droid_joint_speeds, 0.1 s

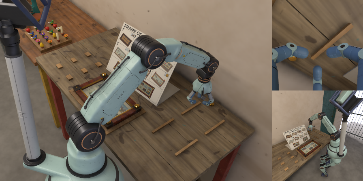R joints 41 37 79 9 55 -114, 429 -391 69, 3 -1 -100, 37 93 0, 37, tips 0 -27 132, 23 13 133, -23 13 133. Torso joints 220. Base. Camera -608 -363 1075, 70 20 -69, 29 -96 1

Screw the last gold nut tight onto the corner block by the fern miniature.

[0.08, 0.76, -1.41, 0.02, 0.65, -0.72, 0.74, 0.000, 0.000, 0.000, 0.000, 0.000, 0.000, 0.000, 0.000, 0.000, 0.000, 0.000, 0.000, 0.00]
